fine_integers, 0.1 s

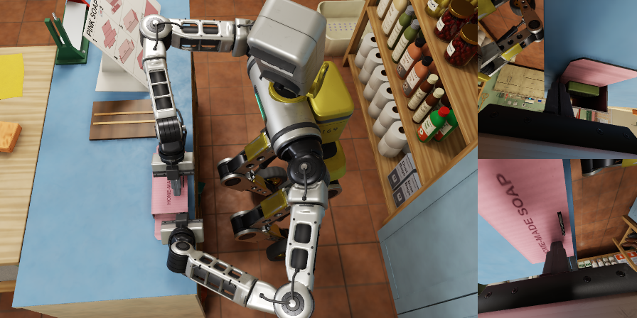R 372 105 67, 7 42 -91, -99 17 1, 0. L 365 163 29, -12 -76 -64, 99 -17 1, 1. Base. Camera 340 567 1121, -14 -44 -89, -97 24 3
37203,10529,6695,-17897,21305,4035,0,36548,16271,2899,18605,15674,-8622,140,0,0,0

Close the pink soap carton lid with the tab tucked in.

37264,10494,6353,-17903,21320,4003,5,36544,16276,2652,18585,15742,-8648,29,-8,8,0
